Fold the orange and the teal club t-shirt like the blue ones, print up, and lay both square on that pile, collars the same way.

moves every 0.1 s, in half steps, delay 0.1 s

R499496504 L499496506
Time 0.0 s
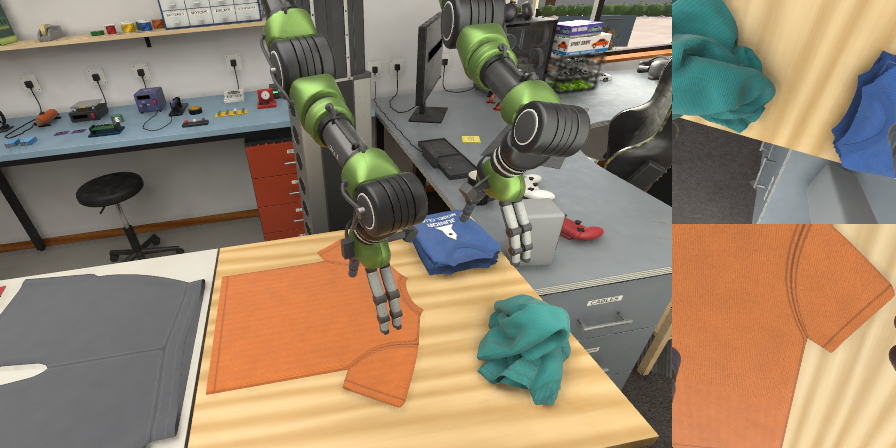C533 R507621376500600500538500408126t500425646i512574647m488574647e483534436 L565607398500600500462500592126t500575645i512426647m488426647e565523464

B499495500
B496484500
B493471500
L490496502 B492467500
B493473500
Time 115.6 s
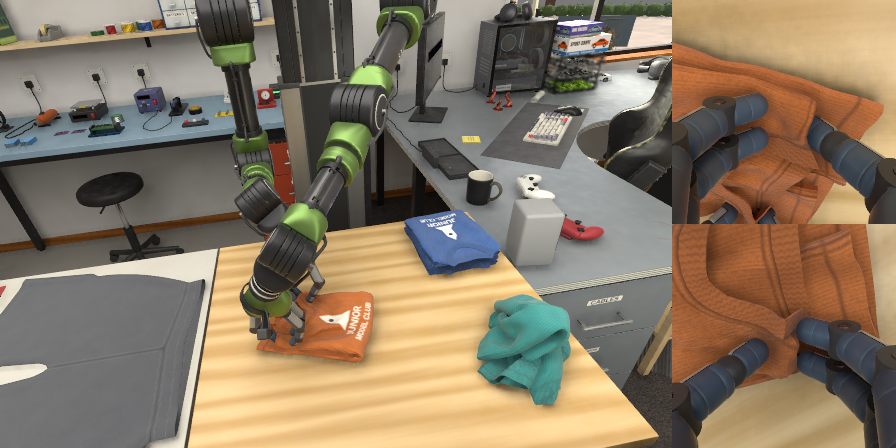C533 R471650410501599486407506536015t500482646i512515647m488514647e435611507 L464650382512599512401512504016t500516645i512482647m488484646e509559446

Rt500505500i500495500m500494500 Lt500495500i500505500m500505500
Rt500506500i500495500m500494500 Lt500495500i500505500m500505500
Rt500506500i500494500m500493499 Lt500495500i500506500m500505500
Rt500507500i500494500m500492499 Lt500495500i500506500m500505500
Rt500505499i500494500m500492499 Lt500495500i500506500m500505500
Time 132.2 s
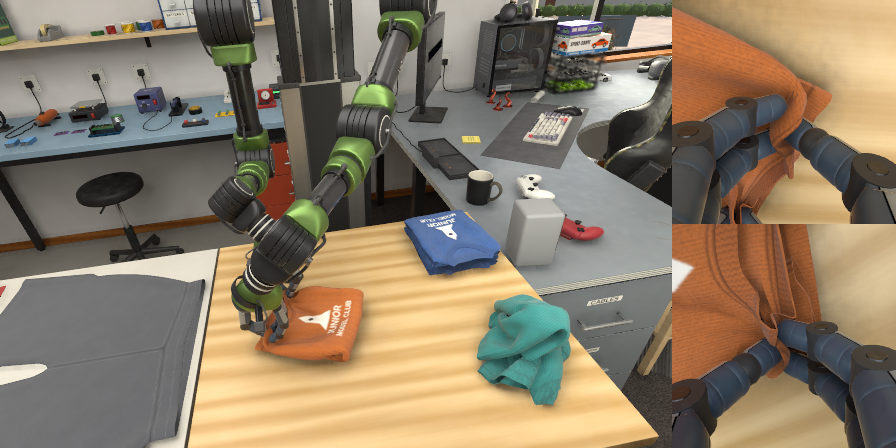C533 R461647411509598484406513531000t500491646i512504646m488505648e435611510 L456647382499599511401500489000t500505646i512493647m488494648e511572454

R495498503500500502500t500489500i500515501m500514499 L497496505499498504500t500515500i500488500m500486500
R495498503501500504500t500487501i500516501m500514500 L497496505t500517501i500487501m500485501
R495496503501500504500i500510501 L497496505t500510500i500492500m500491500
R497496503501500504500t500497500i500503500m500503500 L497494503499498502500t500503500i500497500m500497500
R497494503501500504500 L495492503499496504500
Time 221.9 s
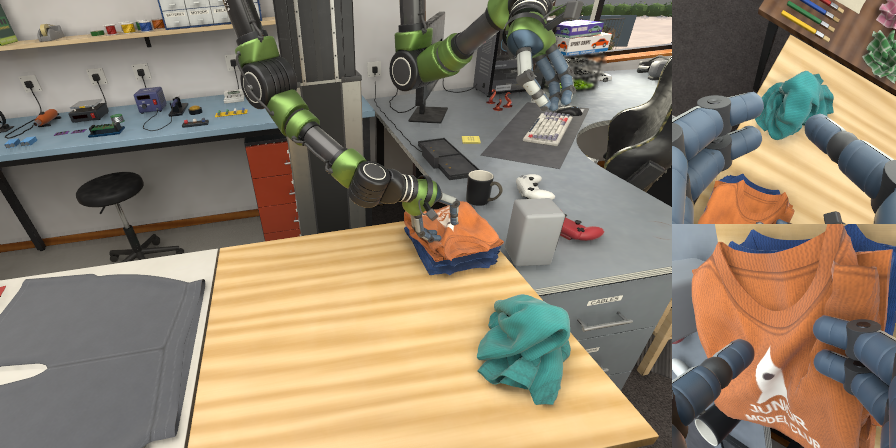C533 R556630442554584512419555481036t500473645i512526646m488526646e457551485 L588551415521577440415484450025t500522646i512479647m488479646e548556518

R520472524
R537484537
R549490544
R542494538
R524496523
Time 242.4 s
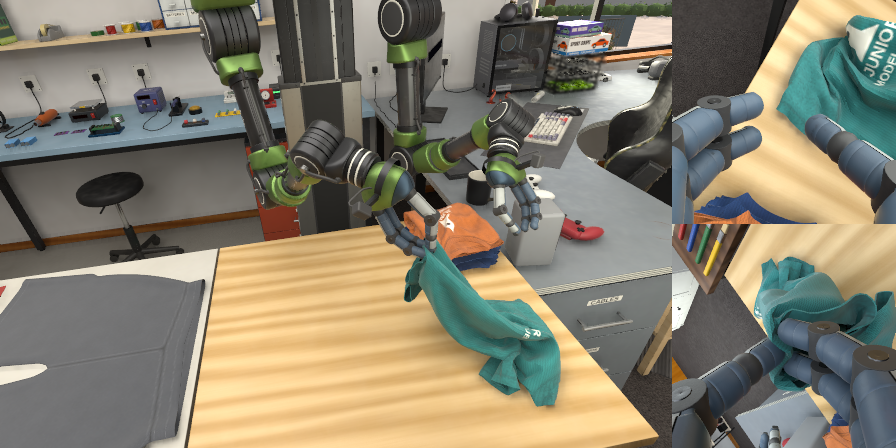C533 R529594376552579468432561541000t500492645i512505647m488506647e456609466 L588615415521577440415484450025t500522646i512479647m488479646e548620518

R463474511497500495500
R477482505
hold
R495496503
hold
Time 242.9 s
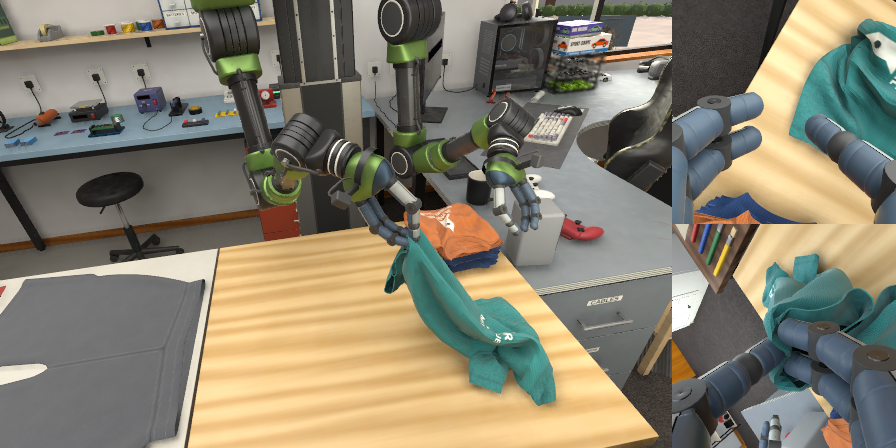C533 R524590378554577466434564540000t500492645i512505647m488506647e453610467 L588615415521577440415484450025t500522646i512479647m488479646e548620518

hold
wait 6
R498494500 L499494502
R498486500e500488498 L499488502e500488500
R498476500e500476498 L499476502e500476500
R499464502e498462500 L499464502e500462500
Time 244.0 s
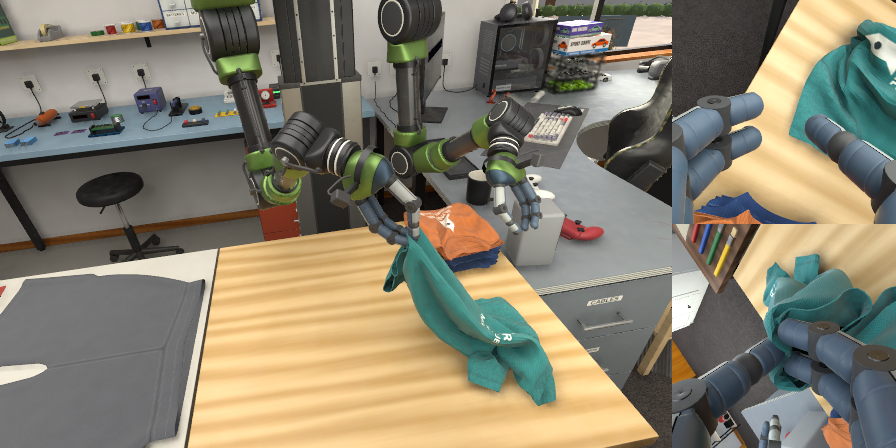C533 R523589378554577466434564540000t500492645i512505647m488506647e453610466 L588614415521577440415484450025t500522646i512479647m488479646e548620518

R499454502e498454500 L499452502e500452500
R499442504e500446498 L499442502e503446495
R499432502e503442493 L499432502e504444493
R499430502e503442493 L498432500e506444492
R499436502e501442496 L498436500e505444495
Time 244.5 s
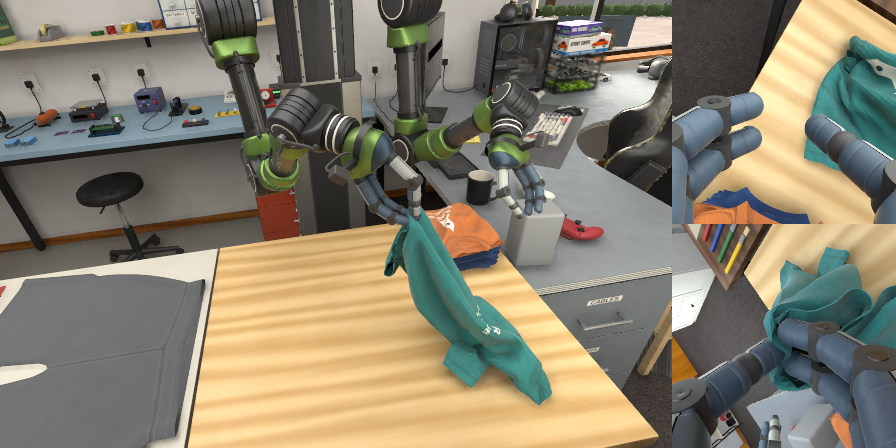C533 R523578378554577466434564540000t500492645i512505647m488506647e453600466 L588603415521577440415484450025t500522646i512479647m488479646e548611517

R499442502e500444498 L498442500e501444498
R499444502e500444498 L499444502e500444498
R499446502e500446500 L499446502e500446500
R499444502e500446498 L499444502e501446498
R499444502e500446498 L499446502e500446500
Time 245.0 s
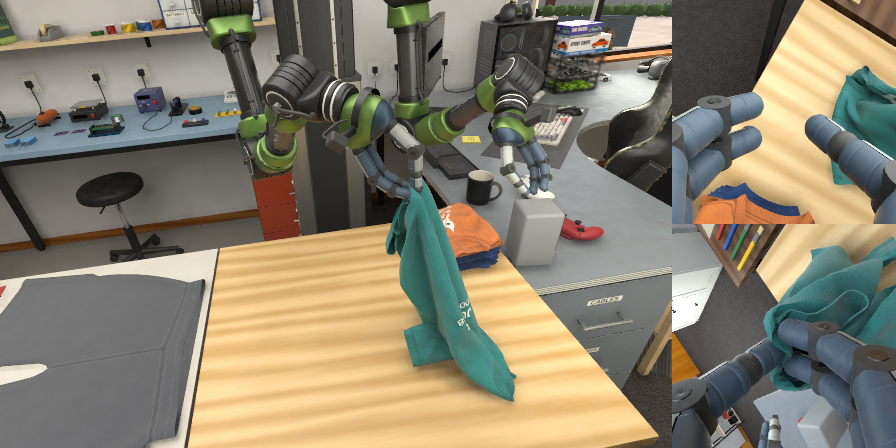C533 R523567378554577466434564540000t500492645i512505647m488506647e453589466 L588592415521577440415484450025t500522646i512479647m488479646e549599517

R499446502e500446500 L499446502e500446500
R499444502e500444498 L499444502e500446500
R499444502e500446500 L499446502e500446500
R497446503e500446498 L499446502e500446500
R497444503e500446498 L499444502e501446498
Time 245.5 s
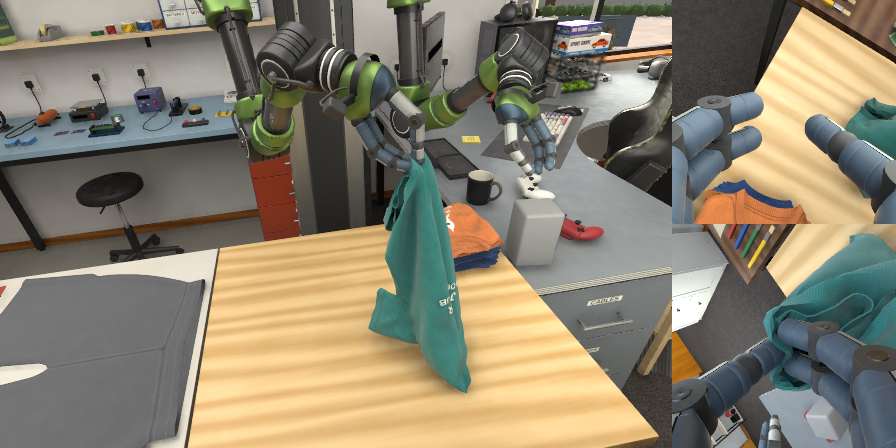C533 R524555378554577466434564540000t500492645i512505647m488506647e454578466 L588581415521577440415484450025t500522646i512479647m488479646e549588517

R497446503e498446499 L499446502e500446498
R498444500e500444498 L499444502e501446498
R498444500e500444498 L499444502e500446498
R499444502e500444498 L499444502e500446498
R499442502e500444498 L499444502e501446498
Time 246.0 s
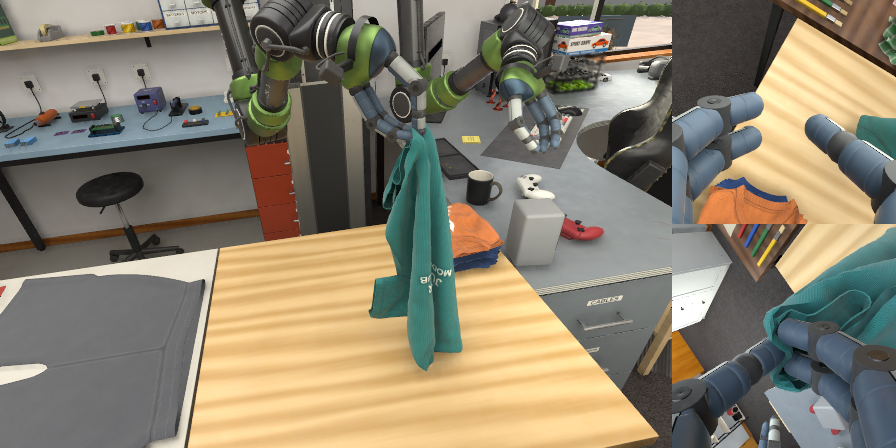C533 R523545377554577466434564540000t500492645i512505647m488506647e453567466 L588570415521577440415484450025t500522646i512479647m488479646e549577517

R499444502e500446498 L499444502e501446498
R499444502e500446498 L499446502e501446498
R499446502e500446500 L499446502e500446498
R499446502e498446500 L499446502e500446500
R499448502e499446502 L497448503e498446500
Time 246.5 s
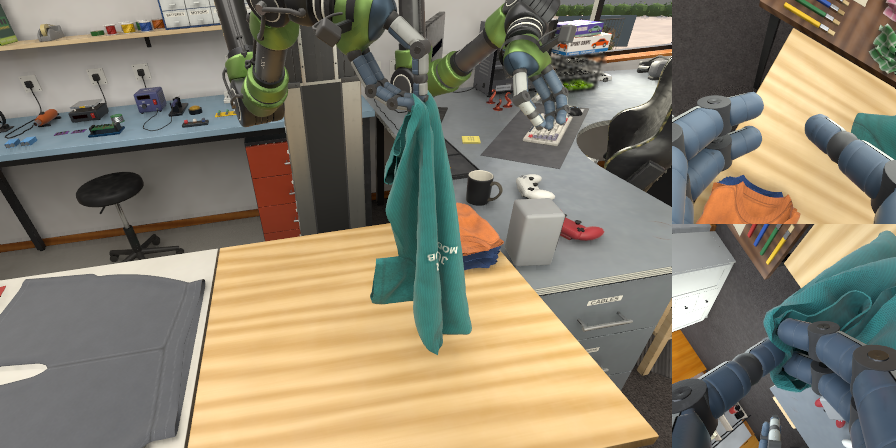C533 R524533377554577466434564540000t500492645i512505647m488506647e453556466 L588559415521577440415484450025t500522646i512479647m488479646e549566517

R497456503e497448505 L497456503e497446505
R497466503e497458505 L497466503e497456505
R497480503 L499480502e499472502
hold
L498494500
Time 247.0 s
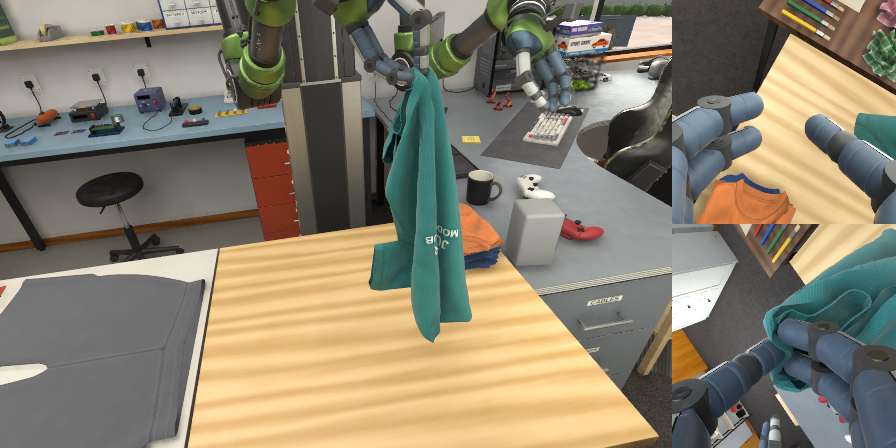C533 R523526378554577466434564540000t500492645i512505647m488506647e453546467 L588552415521577440415484450025t500522646i512479647m488479646e548556518

hold
hold
L499496502
hold
hold
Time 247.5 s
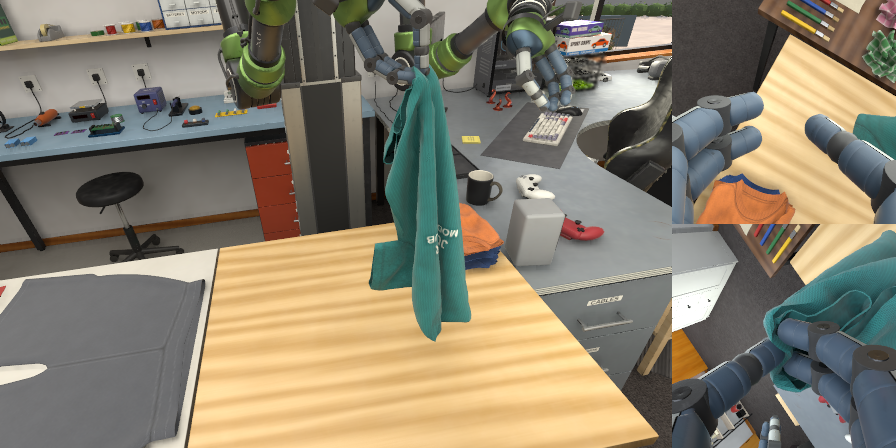C533 R523526377554577466434564540000t500492645i512505647m488506647e453546467 L588551415521577440415484450025t500522646i512479647m488479646e548556518

hold
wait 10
L496498501497502497500t500508500i500492500m500492500
L492498500492506492500t500517500i500484500m500484500
L485498499489510486500t500521500i500479500m500479500
L481498498484514483500
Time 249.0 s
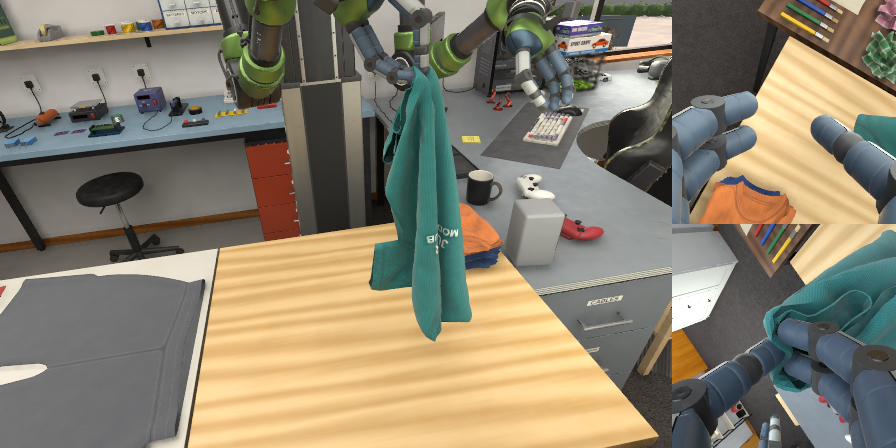C533 R523526377554577466434564540000t500492645i512505647m488506647e453546467 L588551415522576438414484451039t500529646i512473647m488473647e548556519

L479498499481518480500
L477498497477520479500
L473498498474522477500
L469496497470524478500
L465498498468526479500
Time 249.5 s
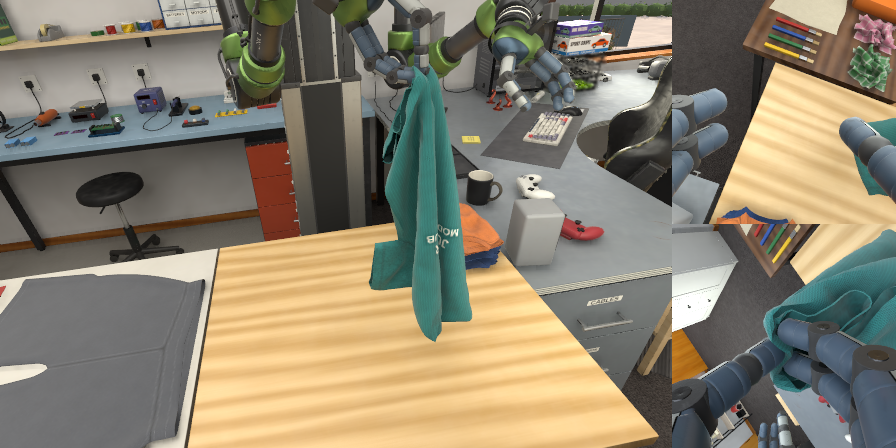C533 R523526378554577466434564540000t500492645i512505647m488506647e453546467 L584551414523563426408491463069t500544646i512457647m488457646e543556525

L463496498467526481500
L461496499465526483500
L456496498464528486500
L454496496464528488500
L450496497465530490500
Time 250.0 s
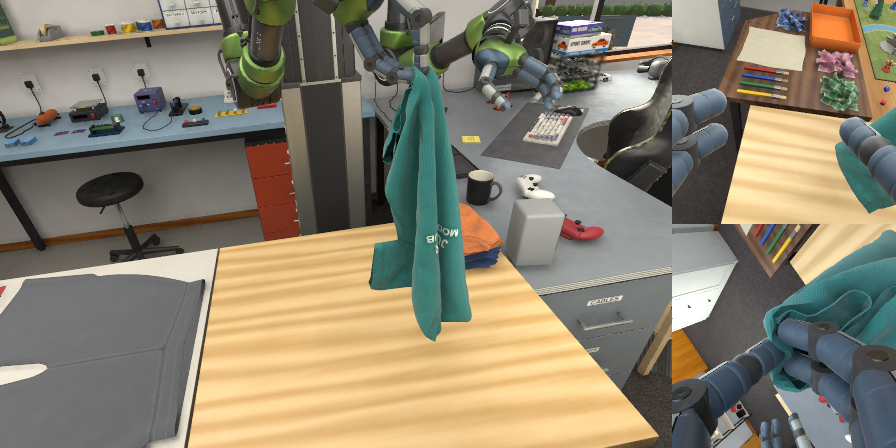C533 R523526378554577466434564540000t500492645i512505647m488506647e453546467 L576550412515542410402497482069t500544646i512457647m488457646e538556532

L449494500463528492500
L446494504464530496500
L442492507465528498500
L441490510467528499500
L439492512470528503500
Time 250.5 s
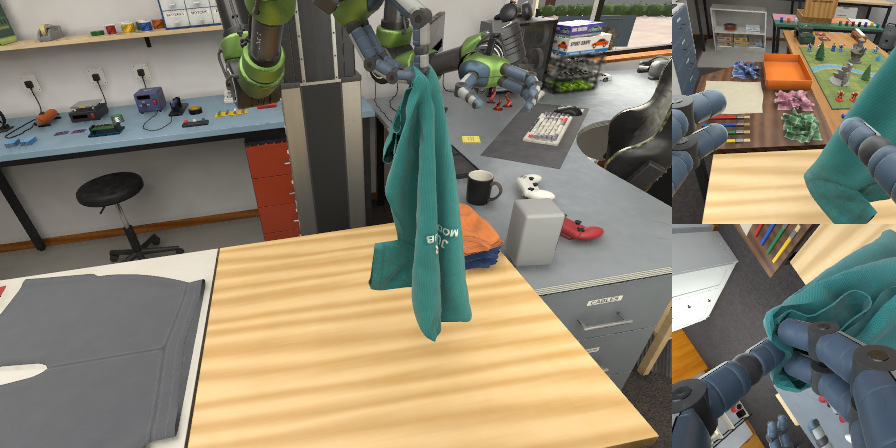C533 R523526377554577466434564540000t500492645i512505647m488506647e453546467 L565548412497517402400500503069t500544646i512457647m488457646e535555536

L439492512470526505500
L440492514473526506500
L440492514477524507500
L442490516479524507500
L446490515481522508500
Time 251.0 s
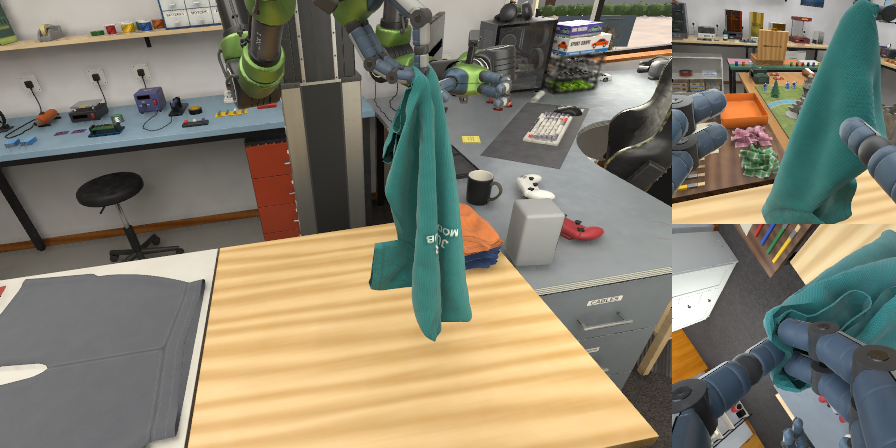C533 R523526377554577466434564540000t500492645i512505647m488506647e453546467 L553547414479497402402500521069t500544646i512457647m488457646e535555537

L450492514485520508500
L456492512487516507500
L461494511491514506500
L468494512491512504500
L477496507495508503500
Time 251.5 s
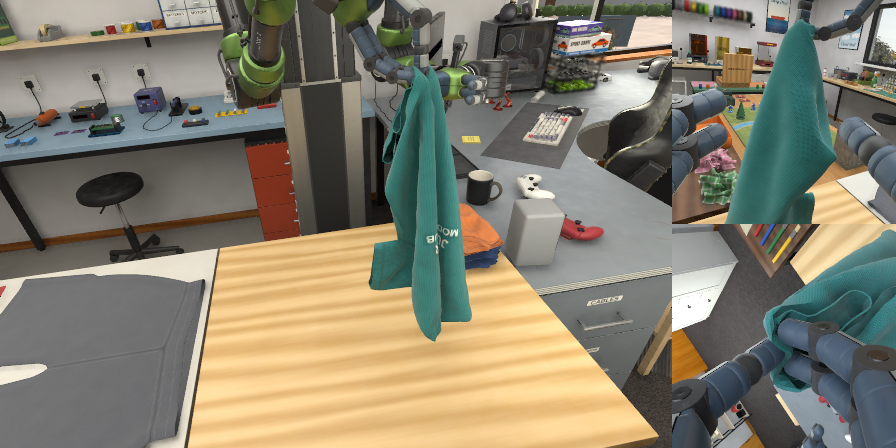C533 R523526377554577466434564540000t500492645i512505647m488506647e453546467 L543545416467485407406498533069t500544646i512457647m488457646e536555538

hold
hold
hold
hold
R497498505 L505498503501498498500t500492500i500508500m500509500
R492498508 L511500504503496497500t500489500i500512500m500512500
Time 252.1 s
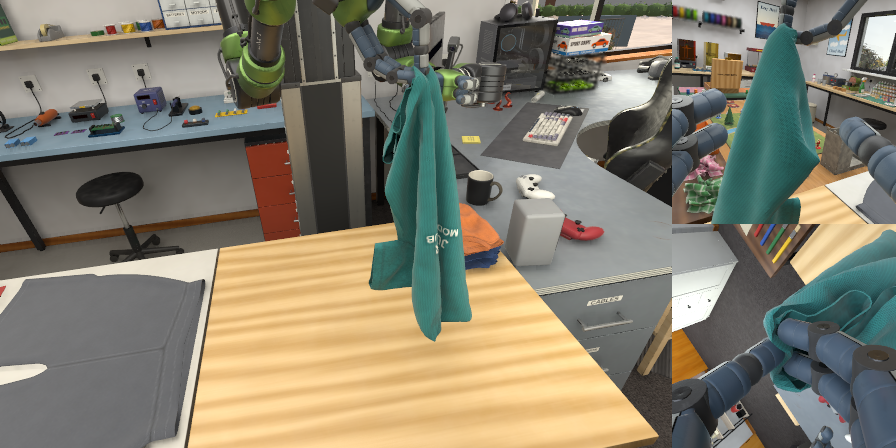C533 R523526377554577466434564540000t500492645i512505647m488506647e453546467 L540544417464483408407497537069t500544646i512457647m488457646e536555539

R484498512500498498500 L517500504505494497500t500488500i500512500m500512500
R477498516 L521500503507492496500t500488500i500512500m500512500
R468498520 L524500505509490494500t500498499i500502500m500501500
R460498524500498500500 L528500504511488493500t500492498i500506499m500506499
R453498529 L532502505511488493500t500495500i500505500m500505500
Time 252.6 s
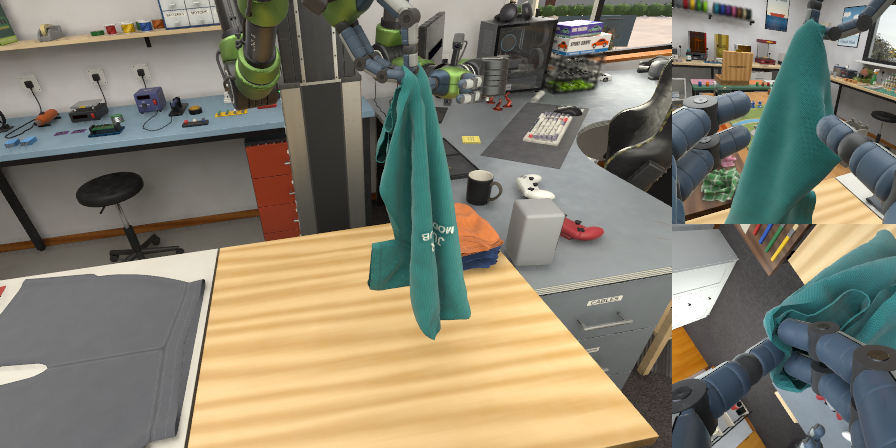C533 R520526380555577467434564539000t500492645i512505647m488506647e451547468 L544545417468488406405498532041t500530646i512471647m488471647e535554539

R446498533 L534502506513486493500t500493499i500505499m500505499
R441500536500498500500 L536502506515486492500t500499500i500502500m500502500
R435500538 L537502508515484494500t500497500i500503500m500502500
R429500541500496500500 L539502507517482494500t500492498i500507499m500506499
R424500544 L541502507517482494500t500499500i500501500m500501500
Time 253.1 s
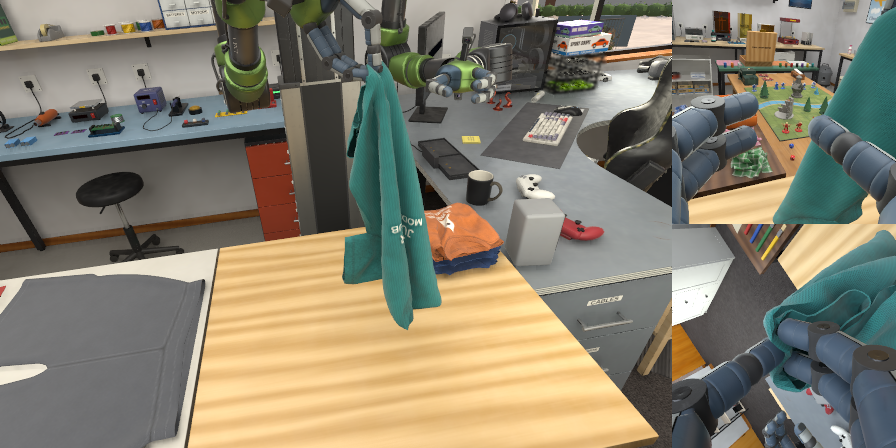C533 R508526386555577467434564538000t500492645i512505647m488506647e446550474 L552546418477499403403500523029t500523645i512477646m488477646e533554539

R421500547 L541502507519482494500t500503501
R417500550500498500500 L543502508521482495500m500498501
R415500550500496500500 L543502508522480497500
R413502551 L543502508522480497500
R409502552 L541502509522478499500
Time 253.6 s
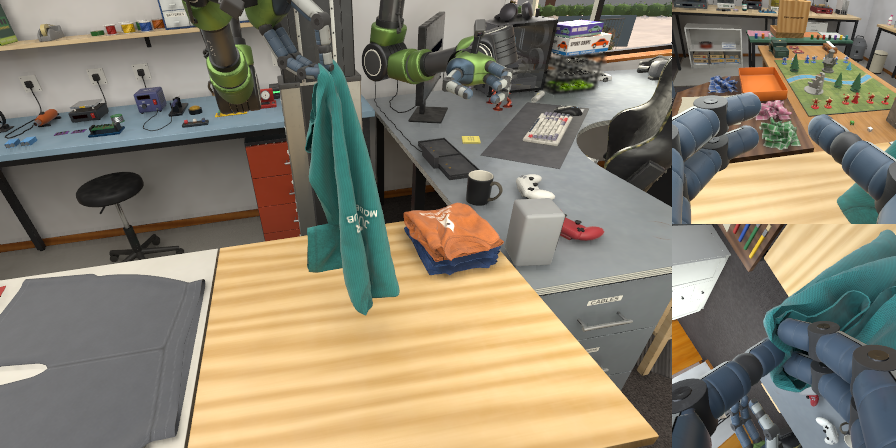C533 R492527396556576468433565537000t500492645i512505647m488506647e440553482 L561547419490513401401501510030t500524646i512478646m488477646e532554540

R407504552500498502500 L541504509524478498500
R408504554500498502500 L539502509525478500500
R408502554 L539502509525480502500
R410502554500496500500 L537502510526480504500
R409504552 L537502510526480504500
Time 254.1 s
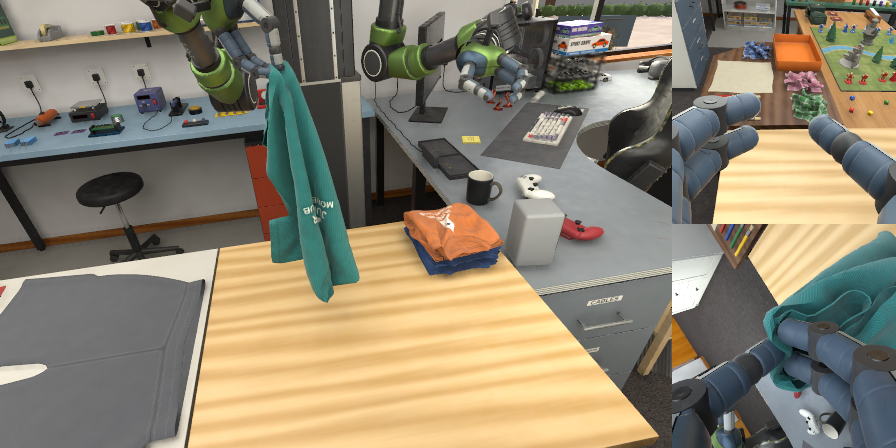C533 R473527406556577469432564536000t500492645i512505647m488506647e435555491 L569548420504530405400500496030t500524646i512477646m488477647e531554539

R411506551 L535504510526478504500
R413506549502498500500 L534504513524480507500
R415506549 L532502513525480509500
R418506546502498501500 L532502515523480509500
R422506545500498502500 L530502514523480509500
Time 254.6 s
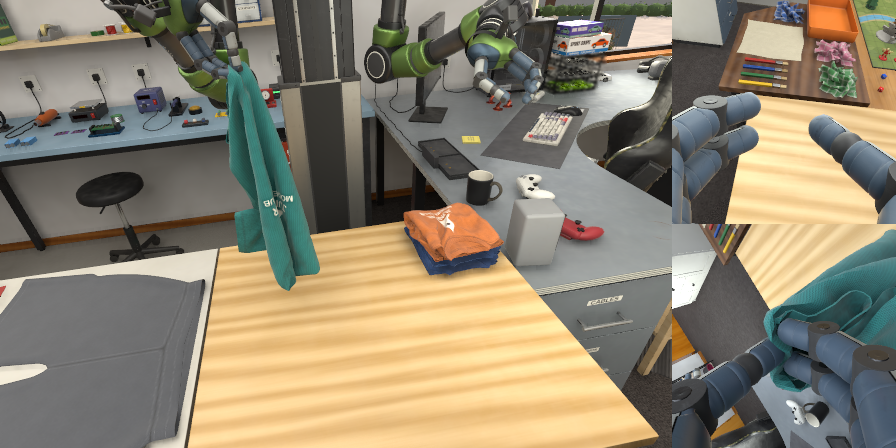C533 R455529416557576470432565535000t500492645i512505647m488506647e433556498 L577549422515547413402498481030t500524646i512477646m488477647e533555536

R426506542 L528504514521482510500
R431506541500498500500 L524502515519482512500
R437504537 L524500515517484512500
R444504534 L520500514517484510500
R449504528500498502500 L520502514515486511500
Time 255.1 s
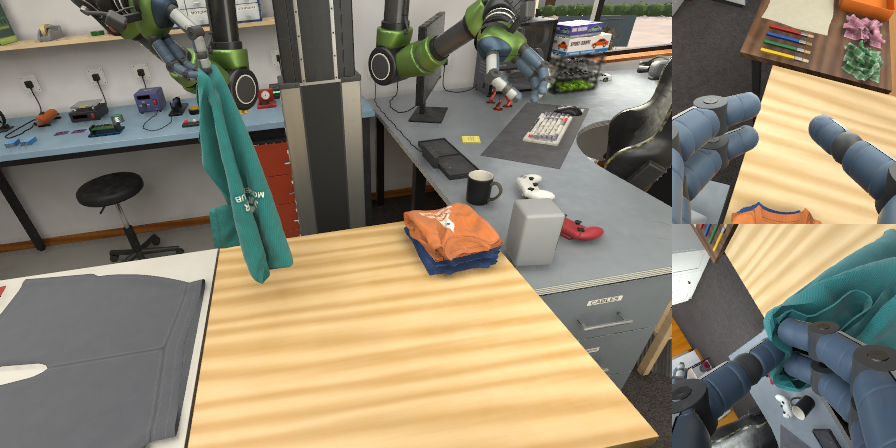C533 R440530424557576470432565534000t500492645i512505647m488506647e432556500 L582550425521560423405494469030t500524646i512477646m488477647e536555533

R458504524 L517502512512486509500
R466502520 L515502511512488509500
R475500516 L512502509510490508500
R484500512 L508500508508492506500
R492500508
